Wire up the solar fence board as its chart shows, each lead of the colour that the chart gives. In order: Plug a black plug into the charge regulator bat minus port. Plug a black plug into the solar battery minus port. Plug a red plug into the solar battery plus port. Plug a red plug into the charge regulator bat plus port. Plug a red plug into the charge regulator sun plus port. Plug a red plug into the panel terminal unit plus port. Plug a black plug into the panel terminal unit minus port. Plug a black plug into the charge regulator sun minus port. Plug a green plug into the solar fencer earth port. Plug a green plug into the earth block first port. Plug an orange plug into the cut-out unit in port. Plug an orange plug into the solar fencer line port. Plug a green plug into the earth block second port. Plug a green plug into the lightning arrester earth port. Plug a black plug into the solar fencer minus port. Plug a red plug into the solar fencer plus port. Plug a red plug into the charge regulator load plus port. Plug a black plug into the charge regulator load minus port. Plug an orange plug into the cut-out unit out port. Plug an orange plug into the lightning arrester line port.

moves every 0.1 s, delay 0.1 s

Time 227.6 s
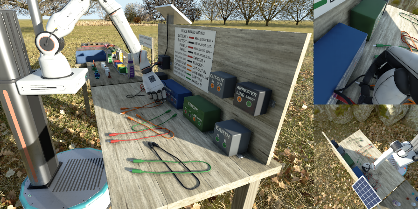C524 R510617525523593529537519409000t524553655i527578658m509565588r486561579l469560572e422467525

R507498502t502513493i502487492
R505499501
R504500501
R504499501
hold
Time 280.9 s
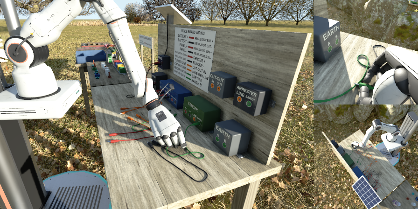C524 R527623417540591512529500404003t526549655i526582657m509563590r486561580l469559572e442474442

Rm500500508r500497509l501497508
Ri500502500m500500504r500499507l501499505
Rm500500503
Rm500500503r500500503l501500502
Rm500500503r500500503l501500502
Rm500500503r500500503l500500502
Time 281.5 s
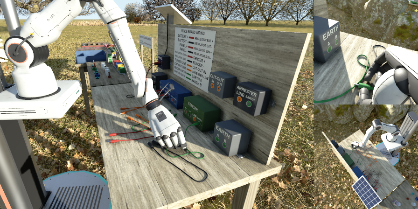C524 R527623417540591512529500404009t525545655i525588657m509562600r486558590l469556580e442474442

Rm500500503r500500503l500500503
Rm500500503
R495500499
R487500496m500500502l501500501
R485501494
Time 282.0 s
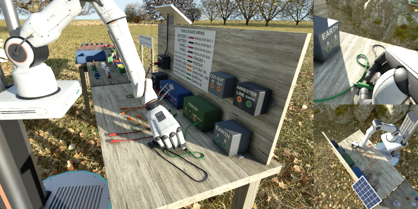C524 R525623417540591512529500404009t525545655i525588657m509562605r486558594l469556584e442474442

R491503496
R497503499
R499502500500501500500
hold
hold
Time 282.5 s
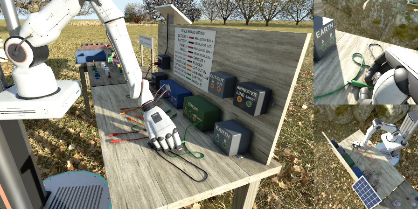C524 R523624416541591512528500404009t525545654i525588656m509562606r486558594l470556584e441473441

R497501500t499500500
R495499501i499500500
R494500501
R495501501
hold
Rt500500501
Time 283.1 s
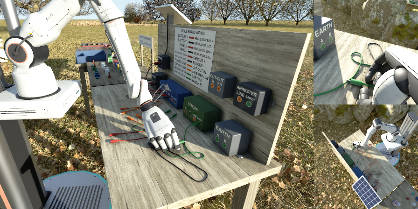C524 R521624416541591511528500404008t524546654i525588656m509562606r486558594l470556584e441473441

hold
Rt500499501i500500501
Rt500502501i500498501
Rt500504500i501495500
hold
Rt499504500i500495500
R499501500i500495500
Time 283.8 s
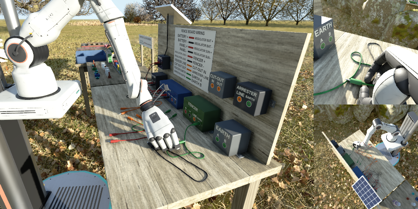C524 R521624416540591512528500404002t525549654i526584656m509562606r486558594l470556584e441472441

Ri500495500
Rt500503500i501495500
Ri501495500
Rt499504500i500495500
Ri500495500
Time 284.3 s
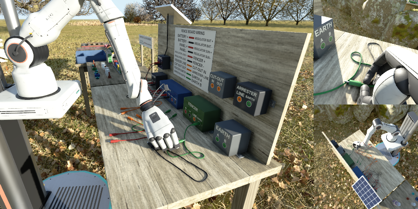C524 R521624416540591512528500404000t525553654i527577657m509562606r486558594l470556584e441472441

Rt499499500i500495499
Rt500501500i501498499m499500500r500499499
Rt500504498i501496497m500500497r500500497l500500498
Rm500499495r500500496l500500496
Rr500500496
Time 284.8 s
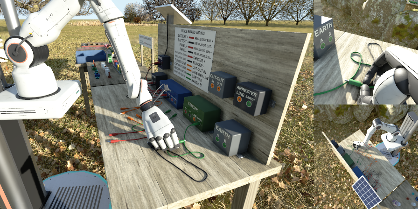C524 R521624416540591512528500404000t525553654i527574657m509562604r486557592l470556583e441472441

Rm500500495r500500496l501501496
Rm500500496r500500496
Rm500500496r500501497l500501497
Rm500501497r500501497
hold
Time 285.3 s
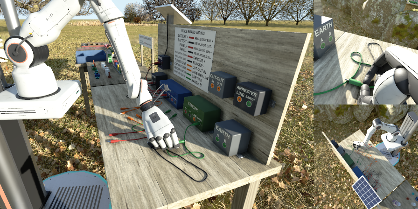C524 R521624416540591512528500404000t525554654i527574656m509562596r486558586l470557578e441473441

hold
hold
hold
hold
hold
R497498499r499501500
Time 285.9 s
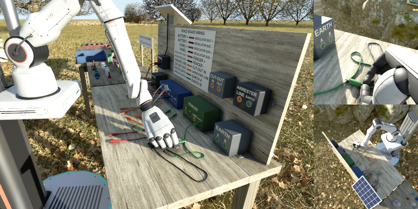C524 R521624416540591512528500404000t525554654i527574656m509563596r486558585l469557577e441473441

R494497499m500500501
R491497498l501500501
R490498497l501500500
Rm500500498r500501499l501501499
R498499499m500500497r500501498l500501498
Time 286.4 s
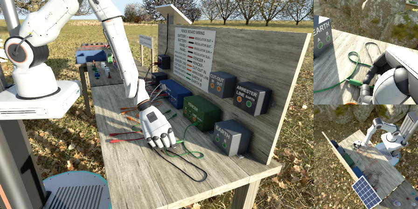C524 R518623415540591511528500404000t525554654i527574657m509563596r486559585l470557578e440471441

Rr500501497l500501498
Rm500500498
hold
R499498500t500501499i500501499m499500502r500499502l501499501
R499497501t500495500i499508500r500500505l501497504
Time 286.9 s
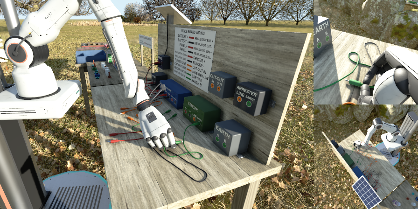C524 R517623415540591512528500404000t525554654i527574656m510563593r486560583l469558575e439471441

Rt499492501i498513500m499499510r500499505l500499504
R499499500t499492501m500499509l501497505
Rm500500507r500500503l501498504
R501500500t500498500m500500503r500500503l501499504
R510501504m500500502r500500503
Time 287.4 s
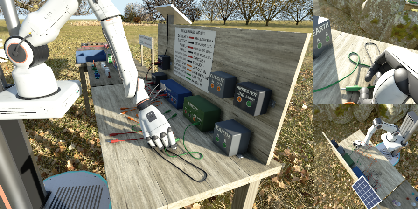C524 R517623415540591511528500404007t524546655i525588657m509562603r486558589l470554581e439471441

R518502508m500500502r500500503l500501502
R514503506r500499502
R504503502r500499502
hold
hold
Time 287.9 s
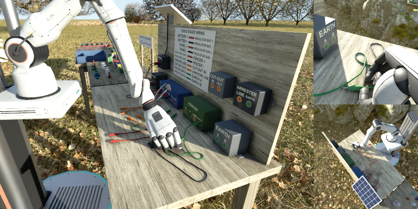C524 R523624418540591512528500404008t524545654i525588656m509561605r486558593l470555584e441473442

hold
R496500500
R494500500i500500501
R492500499t500500501
R492501499
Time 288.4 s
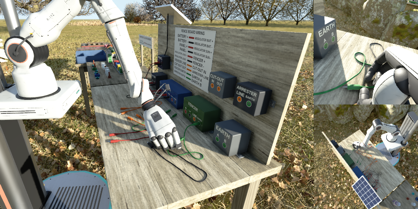C524 R522624418540591512528500404008t524545654i525588656m509561605r486557593l470555584e441473442

hold
Rt500499501
R497501500
hold
R497500500i499501500
R497493500500499500500
R498485499500498500500t499498500
R497480497500492500500t499500500
